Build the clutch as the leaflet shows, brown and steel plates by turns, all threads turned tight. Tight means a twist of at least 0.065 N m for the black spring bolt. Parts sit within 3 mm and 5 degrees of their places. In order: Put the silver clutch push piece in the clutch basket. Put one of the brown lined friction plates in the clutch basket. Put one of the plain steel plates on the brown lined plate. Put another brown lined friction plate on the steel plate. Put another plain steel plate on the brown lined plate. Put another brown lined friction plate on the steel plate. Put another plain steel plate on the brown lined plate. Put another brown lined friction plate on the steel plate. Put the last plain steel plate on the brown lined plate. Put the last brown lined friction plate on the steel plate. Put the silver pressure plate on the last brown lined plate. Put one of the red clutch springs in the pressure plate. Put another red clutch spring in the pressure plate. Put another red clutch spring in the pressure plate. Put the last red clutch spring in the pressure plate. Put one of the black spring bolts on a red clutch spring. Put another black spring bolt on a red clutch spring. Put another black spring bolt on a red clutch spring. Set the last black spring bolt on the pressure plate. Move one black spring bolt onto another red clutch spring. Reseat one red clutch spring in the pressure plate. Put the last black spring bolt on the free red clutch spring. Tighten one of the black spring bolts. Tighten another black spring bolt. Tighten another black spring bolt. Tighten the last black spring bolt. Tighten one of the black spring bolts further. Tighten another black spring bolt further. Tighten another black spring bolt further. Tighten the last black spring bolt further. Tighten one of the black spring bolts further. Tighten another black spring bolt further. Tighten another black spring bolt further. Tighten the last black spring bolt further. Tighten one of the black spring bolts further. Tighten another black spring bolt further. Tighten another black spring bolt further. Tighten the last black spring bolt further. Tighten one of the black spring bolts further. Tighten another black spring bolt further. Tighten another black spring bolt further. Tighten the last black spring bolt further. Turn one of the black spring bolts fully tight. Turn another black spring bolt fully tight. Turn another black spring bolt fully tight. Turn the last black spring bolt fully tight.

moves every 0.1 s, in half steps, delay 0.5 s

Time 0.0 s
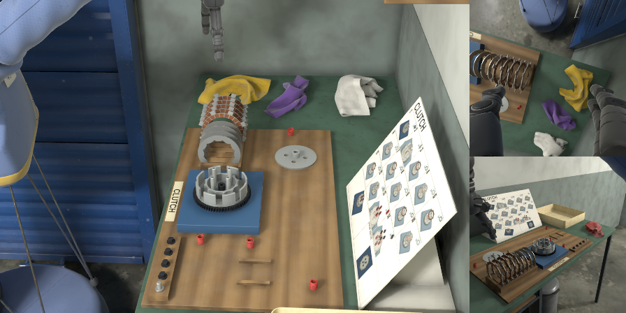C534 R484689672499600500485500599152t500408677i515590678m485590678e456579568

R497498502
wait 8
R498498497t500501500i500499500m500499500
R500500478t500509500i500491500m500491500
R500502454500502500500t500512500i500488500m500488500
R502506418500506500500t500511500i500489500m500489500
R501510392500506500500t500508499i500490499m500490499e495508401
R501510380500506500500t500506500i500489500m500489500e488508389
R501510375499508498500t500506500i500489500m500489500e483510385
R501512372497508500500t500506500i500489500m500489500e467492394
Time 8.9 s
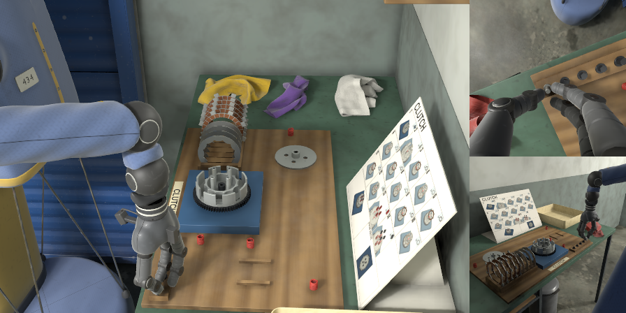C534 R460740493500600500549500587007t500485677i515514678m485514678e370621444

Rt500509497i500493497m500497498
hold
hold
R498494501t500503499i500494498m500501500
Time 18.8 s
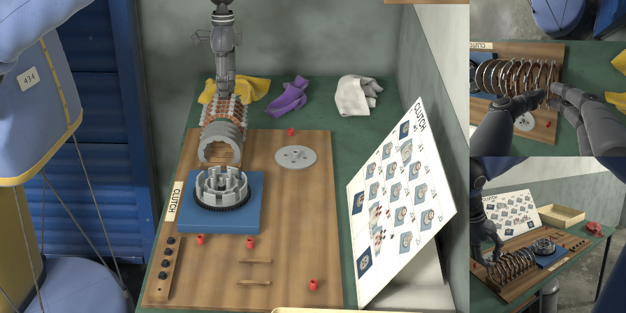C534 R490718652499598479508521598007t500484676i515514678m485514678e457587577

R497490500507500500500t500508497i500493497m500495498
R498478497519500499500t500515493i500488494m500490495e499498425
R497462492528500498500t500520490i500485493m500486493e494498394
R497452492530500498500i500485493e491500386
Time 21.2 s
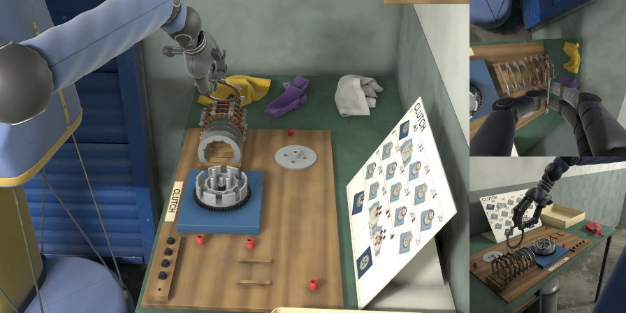C534 R485690610520577561522436573000t500490676i515509678m485510678e410619461

R497544405531510488500
R499560401537512486500
R501570404537510484500
R501570411536508485500e396576484
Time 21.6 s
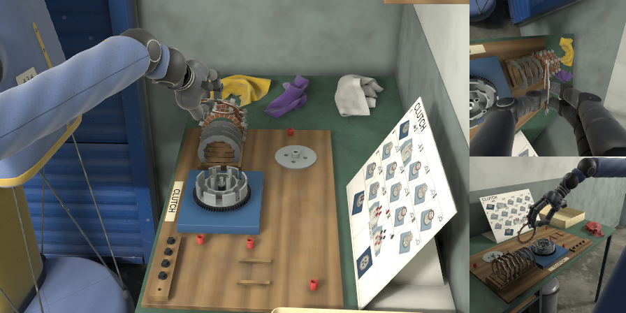C534 R483695589529561574521421557000t500490676i515509678m485510678e385639443

R500558434530506487500e431550492
R498550452524504488500
R498540472514502492500
R498532487507500495500
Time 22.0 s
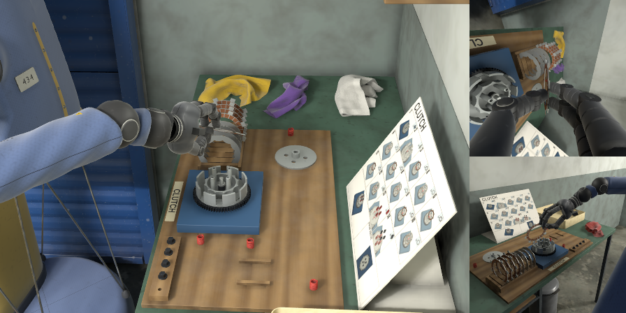C534 R483704571539542582518409538000t500490676i515509678m485510678e358659435

R498524497503500498500
R498520501
R498514501
R500508503
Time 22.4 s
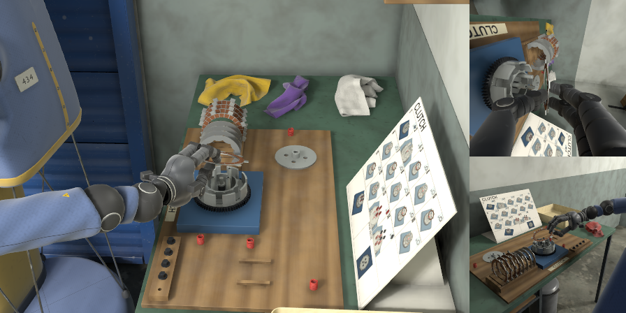C534 R483716558544521587510402519000t500490676i515509678m485510678e348667434

Rt500516492m500485493
hold
hold
hold
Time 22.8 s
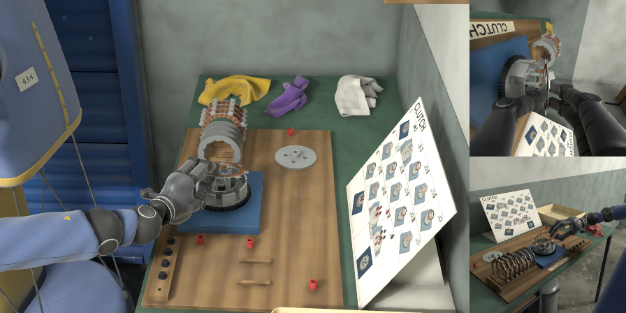C534 R483721556545519587508402517000t500490676i515509678m485510678e348669434

hold
R498496504
hold
hold
hold
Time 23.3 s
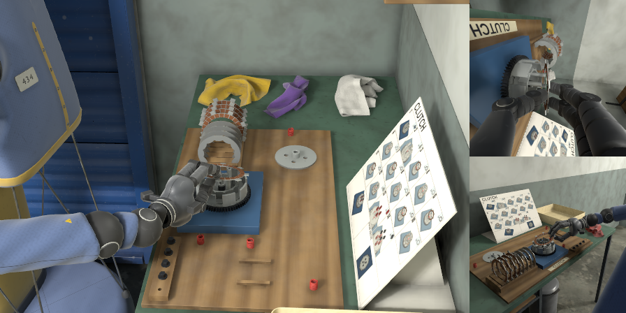C534 R483722556545519587509402517000t500490676i515509678m485510678e348670434

R498502504
R499508506
R499510506500498500500
R501506504t500512495i500488495m500488495
Rt500504498i500496498m500496498
R500494503t500499500i500501500m500501500
R498488501498500501500t500498500i500502500m500502500
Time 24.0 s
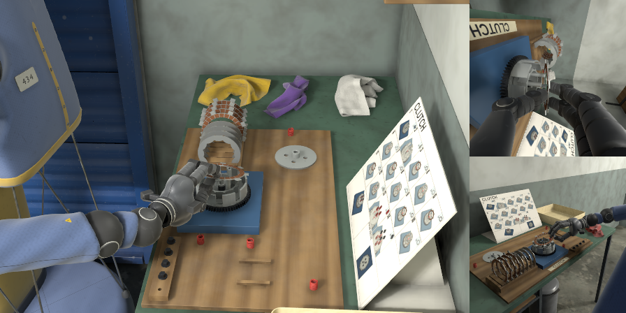C534 R483723557545519587509402517000t500490676i515509678m485510678e349670434

R498488501494500502500t500497500i500503500m500503500
R497490500489500505500t500496500i500504500m500504500
R496494498484500509500t500495500i500505500m500504500
R495494496475500513500
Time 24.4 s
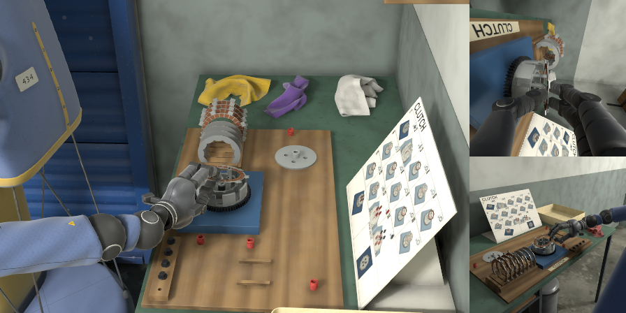C534 R483724557544519588509402517000t500489676i515510678m485510678e350670434

R495494493465500517500e513458501
R495496493459500519500
R497500495456500521500
R497504500456500521500
